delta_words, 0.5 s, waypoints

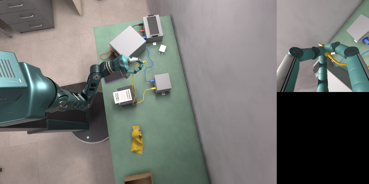R 12 931 347, 88 41 24, -39 91 -10, 2, tips 0 -3 147, 11 6 151, -11 6 150. Base. Camera 1253, 0 98 19, 100 0 0

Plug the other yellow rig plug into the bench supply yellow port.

R right 25 down 8 away 30 tipright 2 open 12t500503498i466488473m534488473 B500500500
